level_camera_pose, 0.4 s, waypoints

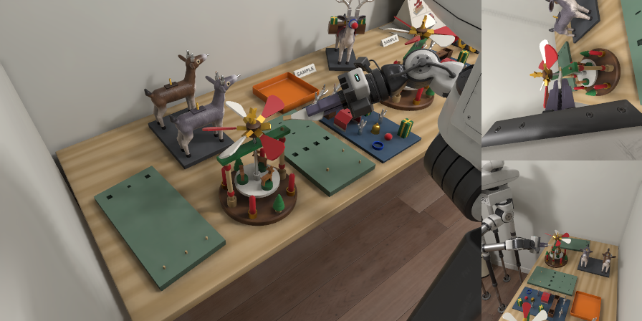R 139 448 640, -91 42 0, 39 84 37, 3. Base. Camera 679, -3 67 74, 100 4 0
R535612410409542500539584537003 B500500500

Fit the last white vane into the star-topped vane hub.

R532609400406531491523583551000
